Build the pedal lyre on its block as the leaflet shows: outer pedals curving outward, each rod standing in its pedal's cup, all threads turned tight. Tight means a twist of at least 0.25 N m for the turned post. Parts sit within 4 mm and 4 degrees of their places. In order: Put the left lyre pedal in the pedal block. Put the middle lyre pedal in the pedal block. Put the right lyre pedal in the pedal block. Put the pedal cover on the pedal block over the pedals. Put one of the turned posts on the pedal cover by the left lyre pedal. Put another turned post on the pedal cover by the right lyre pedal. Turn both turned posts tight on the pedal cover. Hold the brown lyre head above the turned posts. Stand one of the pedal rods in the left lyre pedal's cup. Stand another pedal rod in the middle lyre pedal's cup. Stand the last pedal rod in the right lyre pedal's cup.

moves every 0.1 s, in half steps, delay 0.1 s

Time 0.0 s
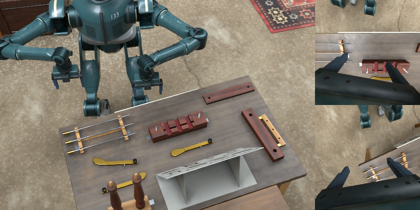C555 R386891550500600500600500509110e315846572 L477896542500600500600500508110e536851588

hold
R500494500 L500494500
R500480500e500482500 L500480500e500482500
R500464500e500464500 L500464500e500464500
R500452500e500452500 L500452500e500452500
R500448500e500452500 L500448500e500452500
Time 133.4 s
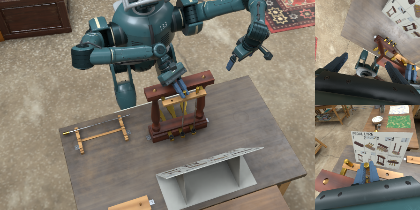C555 R520848503553564444427500432013e420796513 L574826529484597520421500438110e592795590

R500502500500500500515
hold
hold
hold
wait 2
R499498502
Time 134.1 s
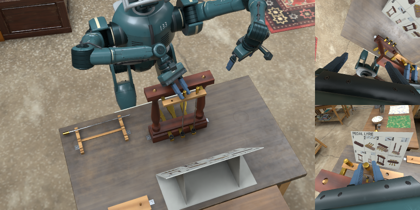C555 R520848503552564444427500432028e420796513 L574826529484597520421500438110e592796590

R496492507
R488486513e490484512
R474474521499502502500
R461464532503506503500
R440456536512514508500
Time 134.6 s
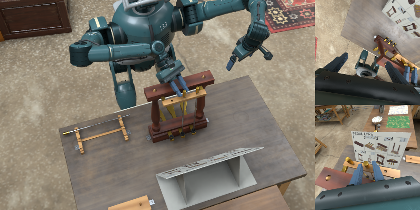C555 R516844506552564443426499432028e416792516 L574826529484597520421500438110e592795590

R418456533522522515500
R394464530531532520500
R379476525539540523506e440486529
R370494520543544522500e436500524
R369512517544546520500e432514516
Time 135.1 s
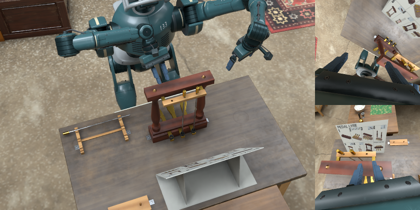C555 R491835513526583451411501454033e401788523 L574826529484597520421500438110e592796589

R370530514545546516500e426530510
R376542509544546512500
R381556504541546509500
R386564502538544506500
R392570502537542501500
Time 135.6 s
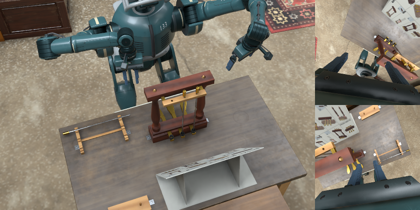C555 R458845515502598481400501494034e379801525 L574826529484597520421500438110e592796590

R397576501536542499500
R404580499533542496500
R408580498530540493500
R411582497528538492500
R413584496526538491500
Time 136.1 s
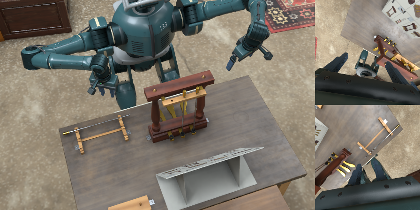C555 R432866515505599511405501532034e358826537 L574826529484597520421500438110e592796590

R418586495524538489500
R420586496523540486500
R422586494521540486500
R422588494519538485500e482552572
R425590493518538483500e485544569
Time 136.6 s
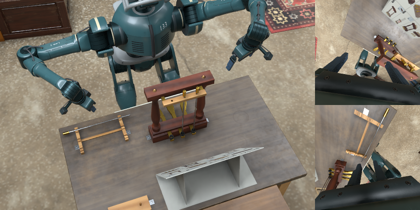C555 R410889514523593528423500563034e348843558 L574826529484597520421500438110e592796590

R425588493516540482500e490530558
R424588495514540481500e493514550
R426588496512540481500e495496530
R428586496512540483500e496488518
R432578495509538484500e499484497
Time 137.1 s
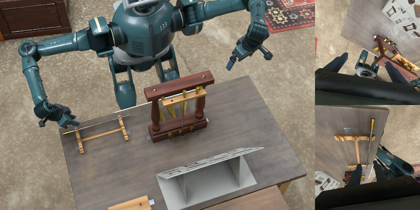C555 R389913513549583528450500587034e346846568 L574826529484597520421500438110e592796589

R447558496504530487500e499478489
R463540497502520492500e501486484
R484520499501510496500e500492492
R496506499
hold
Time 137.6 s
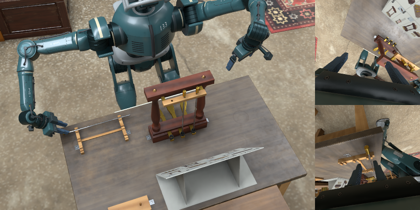C555 R379924513561577520468500595034e346842566 L574826529484597520421500438110e592796589

hold
hold
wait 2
R497506501
R496516505
R496528507501498503500
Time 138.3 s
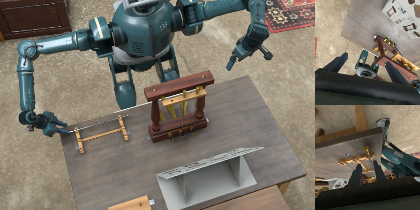C555 R379925513561577520468500595034e346842565 L574826529484597520421500438110e592796589

R496538507e503490470
R497542503e506488462
R497542501e508494463
R500532500
R500522500
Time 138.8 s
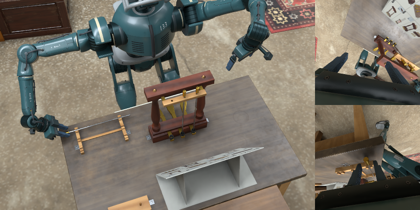C555 R378935514560577521467499594034e348841557 L574826529484597520421500438110e592796589

hold
hold
R500500500
R500500500500500500466
hold
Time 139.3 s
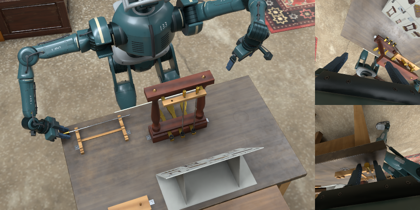C555 R378937514560577521467499594034e348841556 L574826529484597520421500438110e592796589

hold
hold
hold
hold
R500496500
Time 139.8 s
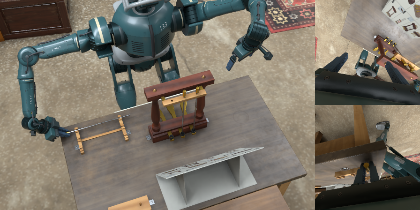C555 R378937514560577521467499594013e348841556 L574826529484597520421500438110e592796589

R500486500
R500468500
R499448502
R499432502
R501420503
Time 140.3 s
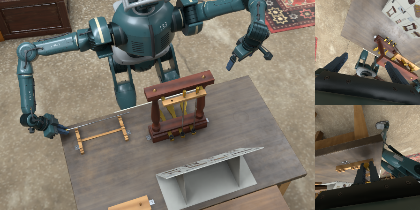C555 R378927514559578521467499595013e346840564 L574826529484597520421500438110e592796589

R502412501
R502408501
R499420502
R499442502
R500466500
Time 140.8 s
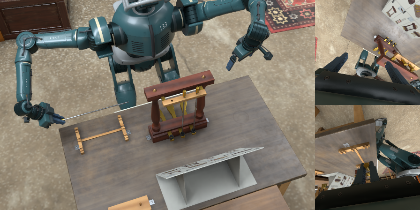C555 R378906514559578521468499595013e345838574 L574826529484597520421500438110e592796589

hold
hold
hold
hold
R511488499498496506500
R521472498496490513500e498504508
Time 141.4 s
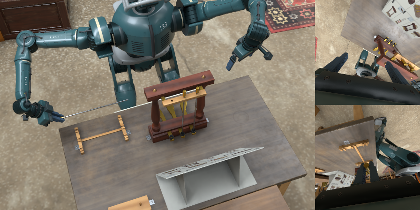C555 R378904514559578521468499595013e345837574 L574826529484597520421500438110e592796589

R537448497491484522500
R547430492487480527500
R552416487485476533500
R553410483483474533500
R553406479482474532500
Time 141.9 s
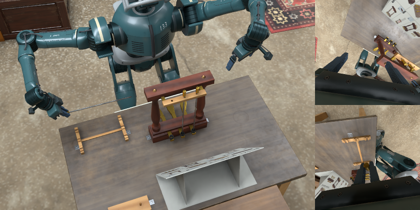C555 R389887511534592519452500588013e345837571 L574826529484597520421500438110e592796589

R550406474480474529500
R547404471480472529500
R543408470480474525500
R533430477484482518500
R521458486491488510500
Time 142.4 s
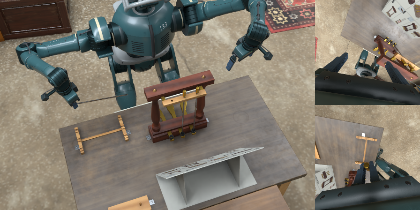C555 R402863504506600505433500574013e350836550 L574826529484597520421500438110e592796589

R514472490494492506500
R512474489494492505500e514490475
R512472489494492505500e510480480 Le500498500
R514474490494492506500e511472485
R514470490494492506500e511470485
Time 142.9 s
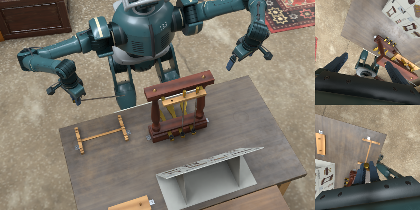C555 R406855501500600499427500568013e353832543 L574826529484597520421500438110e592795590

R523450480489486509500e520450475
R535422469481478515500e534424467
R546400462476472517500e542410465
R550396461474468517500e548414469
R552398462475468513500e548416481
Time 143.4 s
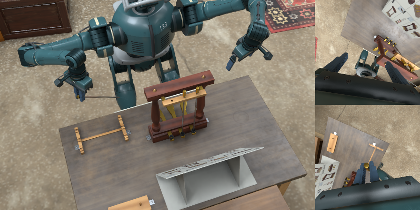C555 R414837494489598483416500554013e362814536 L574826529484597520421500438110e592795590

R554398462474468511500e550420488
R558398464474468511500e551430491
R563400465474466509500e552440489
R567402469475464507500e551446491
R570404472475462505500e550452495
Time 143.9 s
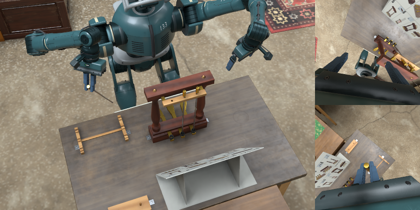C555 R430810484489590458403500526013e376795533 L574826529484597520421500438110e592795590

R576406478476462503500e551456497
R583410484477462501500e551460497
R589414490477462499500e551462497
R594420496480460498500e551466499
R597426503480460496500
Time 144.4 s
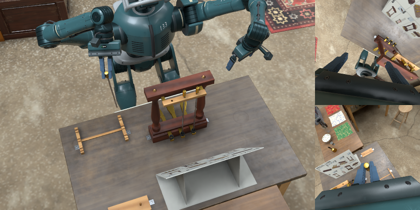C555 R452786480506579439400500491013e391784532 L574826529484597520421500438110e592795590

R603432513483460495500
R607442521485460495500
R609450528487462496500
R611458535489464494500
R611462541491464495500
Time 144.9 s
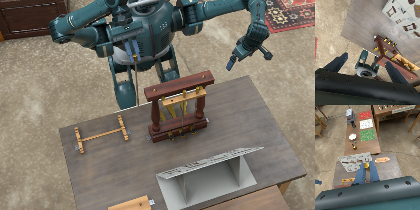C555 R480770485532570435410500456013e406778532 L574826529484597520421500438110e592795590

R608472544493466496500
R601482545493470496500
R578496537495476496500
R552508527497484497500
R527516515499490497500
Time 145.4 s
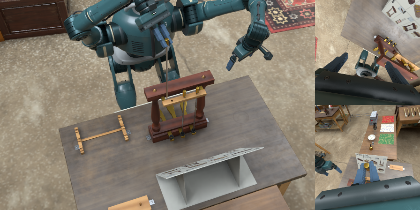C555 R505765496550565443425500434013e418776531 L574826529484597520421500438110e592795590

R510518503
R500512500
R498504499
hold
hold
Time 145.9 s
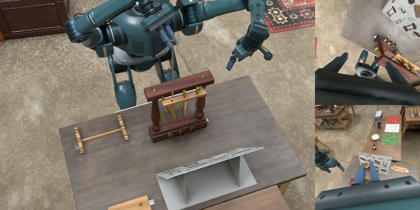C555 R507768497553564444427500432013e417777530 L574826529484597520421500438110e592795590

R500500500
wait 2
R499502502
R497504501
R497510501
R497514501
R498516499
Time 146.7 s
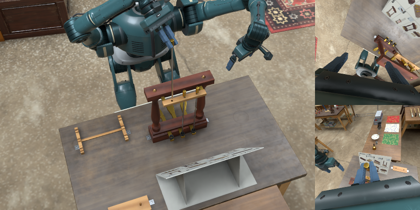C555 R507770497553564444427500432013e416778530 L574826529484597520421500438110e592795590

R500516500
R500518500
R500516500
R500512500
R500508500
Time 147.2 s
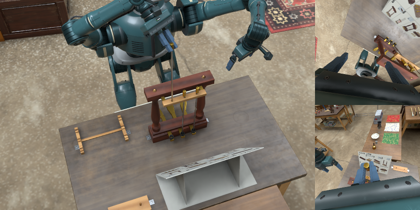C555 R506774497553564444427500432013e414779528 L574826529484597520421500438110e592795590

hold
hold
hold
R500508500
R502518501499500502500
R502534501
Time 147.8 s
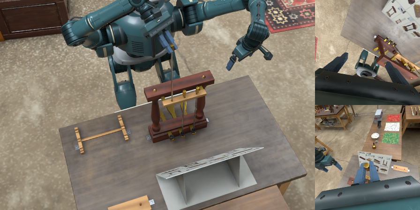C555 R507776497552564444427500432013e413780527 L574826529484597520421500438110e592795590

R504548501
R503564499
R503576499501500503500
R501586498
R501594498
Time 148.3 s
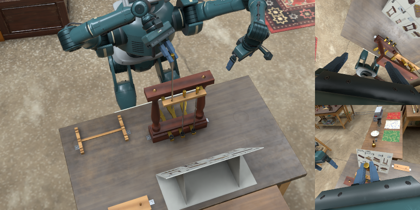C555 R507792497552565444427499432013e409786523 L574826529484597520421500438110e592795590

R499598497
R499600497
R501596498e488524486
R501586498500502500500
R499566497
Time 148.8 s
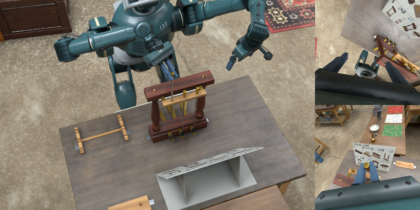C555 R507818497552565444427500431013e405793518 L574826529484597520421500438110e592796590

R499544497
R499520497
hold
R501500498
hold
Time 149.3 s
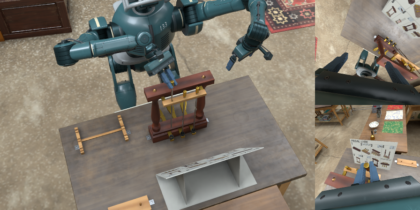C555 R507826497552565445427500432013e404795516 L574826529484597520421500438110e592795590

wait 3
R500510500
R500524500
R500542500498500499500
R498554499
R498560499
